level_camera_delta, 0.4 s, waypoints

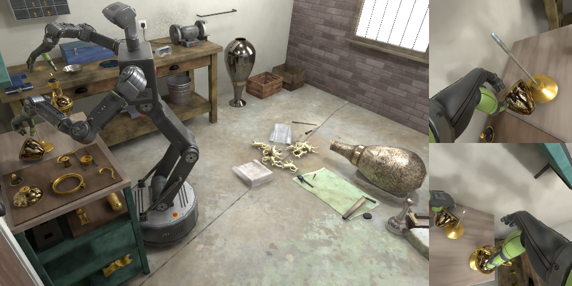R -898 578 1486, -6 100 -1, -97 -6 -22, 96, tips 15 -12 123, 21 106 124, 4 106 125, -13 107 122, -28 104 102. L -951 822 1255, -9 100 -4, 98 8 -19, 28, tips 15 -25 125, 24 -68 125, 6 -68 126, -10 -40 66, -21 -39 59. Base. Camera 1785, 0 58 82, 100 0 0

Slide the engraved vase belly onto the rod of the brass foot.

R500500500t500500500i500500500r500500500 L476510490513492471499t501500500i500500500m500500500r500500500l500500500 B500500500
